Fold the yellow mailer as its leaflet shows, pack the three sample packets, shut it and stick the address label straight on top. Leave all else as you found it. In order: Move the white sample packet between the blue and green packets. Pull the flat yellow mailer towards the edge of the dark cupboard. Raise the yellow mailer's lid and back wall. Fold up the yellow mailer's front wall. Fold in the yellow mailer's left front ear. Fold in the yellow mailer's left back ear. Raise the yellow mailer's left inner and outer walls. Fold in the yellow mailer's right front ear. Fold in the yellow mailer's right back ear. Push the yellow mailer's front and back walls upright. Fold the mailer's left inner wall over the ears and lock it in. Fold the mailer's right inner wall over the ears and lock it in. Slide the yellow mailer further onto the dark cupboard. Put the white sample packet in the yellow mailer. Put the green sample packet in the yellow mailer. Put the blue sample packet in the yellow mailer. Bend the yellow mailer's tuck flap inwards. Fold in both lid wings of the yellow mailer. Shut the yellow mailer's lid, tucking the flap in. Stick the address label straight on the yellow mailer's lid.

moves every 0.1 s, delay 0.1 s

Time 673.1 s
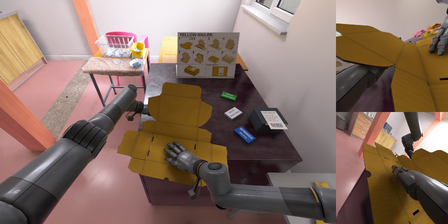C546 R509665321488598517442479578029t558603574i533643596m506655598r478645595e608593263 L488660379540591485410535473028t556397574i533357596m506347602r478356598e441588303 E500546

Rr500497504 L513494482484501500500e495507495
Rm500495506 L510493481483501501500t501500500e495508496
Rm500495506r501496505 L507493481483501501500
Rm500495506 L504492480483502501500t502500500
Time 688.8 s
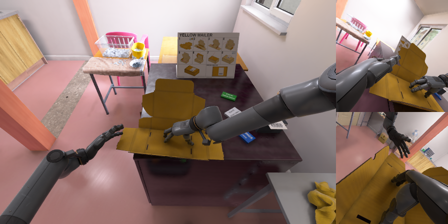C546 R508654348497600508402496520096t516483619i529607623m506608624r487540567e581544304 L444643337596527507507500400041t578424592i531372611m506361614r481387617e396615222 E500546

Lt440575521i498514507m500525507r504553451
Lt457544505i499508503m500513503r501515467
Lt477520496
Rm500497501 Lt491507497i500502501r500500494
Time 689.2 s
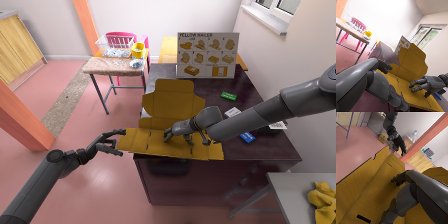C546 R508654348497600508402495520096t516483619i529607623m506608625r487540567e581544304 L444643337596528507507500400096t524508624i529393623m506392624r487460571e396615222 E500546

hold
hold
hold
Rm500496501
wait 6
L514506499500506500500t499492502i499509501m500505500
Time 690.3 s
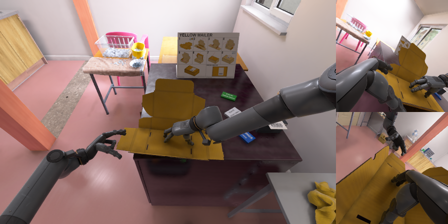C546 R508654348497600508402495520096t516483619i529607623m506607624r487540567e581544304 L444643337596527507507500400096t517513621i529394623m506392624r487460567e396615222 E500546

L528510496500511499500i499510501m500511500
L530511499500511499500i499508501m500511500
L525509505500510499500t500497501i500503500m500505500
L517505516i500502500m500503500
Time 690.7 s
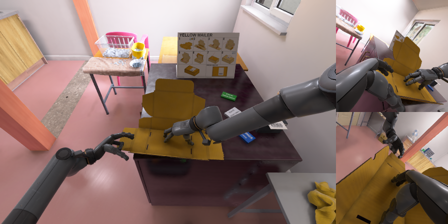C546 R508654348497600508402495520096t516483619i529607623m506607624r487540567e581544304 L453646335596527495495500400087t517506623i528403624m506402624r487460567e398617226 E500546

R502507501 L510502526500502500500i500501500
L509500529i500503500m500503500
L512499528t500497501i500504501m500503500r500500498e502500527
Rt500501500 L518498523t500492502i499507501m500506500r500500497e503500521
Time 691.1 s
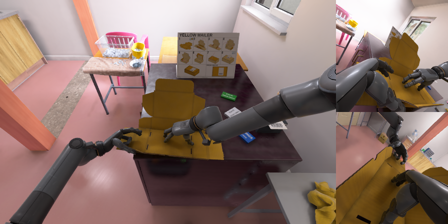C546 R508654348497600508402496520096t516483619i529607623m506607624r487540567e581544304 L460647344596525489489500401083t517505624i528406624m506405624r487460567e401619238 E500546

L523498516t500490502m500506500r500500497
L528499508t500494501i500502500m500503500r500500498
L531499502t500499498i501494499m500495500r500500503
L533499498
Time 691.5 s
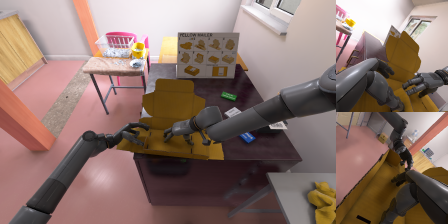C546 R508654348497600508402495520096t516483618i529607623m506607624r487540567e582544304 L469646351596526489489500401072t516500625i527412625m506411624r487460563e403620246 E500546

Rm500496502 L526500498t501503498m500495500
L497500501i500498500
L465501506
L450502508
